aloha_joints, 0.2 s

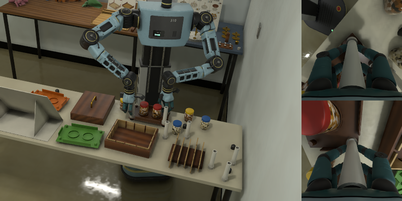R joints 73 54 -116 110 63 -56 85, 366 -217 52, 1 3 -100, 95 -32 1, 16, tips 19 -15 130, 19 17 130, -19 7 127, -19 -6 127. L joints 43 17 -82 94 -135 86 102, 351 3 53, 0 1 -100, 90 44 0, 16, tips 18 17 130, 19 -15 130, -19 -7 127, -19 6 127. Torso joints 800. Base. Camera 1971 -401 1247, -81 16 -56, 13 99 9
[0.750, 0.295, -1.436, 1.643, -2.361, 1.508, 1.780, 0.14, 0.018, 0.017, 0.130, 0.019, -0.015, 0.130, -0.019, -0.007, 0.127, -0.019, 0.006, 0.127, 1.282, 0.942, -2.030, 1.928, 1.105, -0.978, 1.487, 0.14, 0.019, -0.015, 0.130, 0.019, 0.017, 0.130, -0.019, 0.007, 0.127, -0.019, -0.006, 0.127, 0.800, 0.000, 0.000, 0.000]

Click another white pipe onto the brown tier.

[0.755, 0.307, -1.429, 1.679, -2.357, 1.526, 1.794, 0.01, 0.018, 0.008, 0.127, 0.019, -0.002, 0.125, -0.019, -0.003, 0.126, -0.019, 0.003, 0.126, 1.298, 0.955, -2.024, 1.959, 1.111, -1.008, 1.492, 0.01, 0.019, -0.008, 0.127, 0.019, 0.004, 0.125, -0.019, 0.003, 0.126, -0.019, -0.003, 0.126, 0.799, 0.000, 0.000, 0.000]
